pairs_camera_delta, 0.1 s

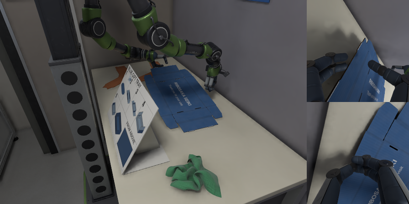R 318 -68 1114, -4 88 47, -66 33 -68, 0, tips 0 6 139, 12 -4 133, -12 -3 134. L 80 -244 1334, 82 45 35, 51 -33 -79, 40, tips 0 29 129, 12 -28 130, -12 -28 131. Base. Camera 625, -4 -85 -53

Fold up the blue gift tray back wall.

R: position x=+5 y=+3 z=+0 rotation rx=-0.6 ry=+0.2 rz=+0.7 thumb thumb_x=+0 thumb_y=-11 thumb_z=+6 index index_x=+0 index_y=+15 index_z=+8 middle middle_x=+0 middle_y=+14 middle_z=+7 | L: position x=+0 y=+0 z=+0 grip=-1 thumb thumb_x=+0 thumb_y=-1 thumb_z=+0 index index_x=+0 index_y=+0 index_z=+0 middle middle_x=+0 middle_y=+0 middle_z=+0 | base forward=+0 left=+0 turn_left=+0.0
